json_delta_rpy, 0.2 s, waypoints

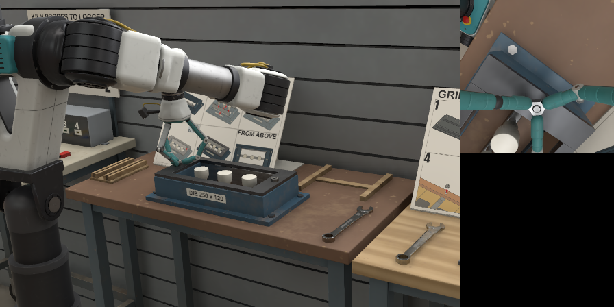R 497 -38 904, 0 0 -100, 100 1 0, 16, tips 0 -14 167, 12 7 168, -12 7 167. Base. Camera -872 -963 1467, 83 47 -30, 47 -88 -6

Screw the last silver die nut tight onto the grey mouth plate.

{"arm": {"position": {"x": 0.7, "y": -0.1, "z": 0.1}, "rotation": {"roll": -0.1, "pitch": 0.1, "yaw": -2.0}, "grip": 0.00, "thumb": {"thumb_x": 0.0, "thumb_y": -1.0, "thumb_z": 0.0}, "index": {"index_x": -1.0, "index_y": 0.0, "index_z": 0.0}, "middle": {"middle_x": 4.0, "middle_y": -2.0, "middle_z": 0.0}}, "base": {"forward": 0.0, "left": 0.1, "turn_left": 0.0}}
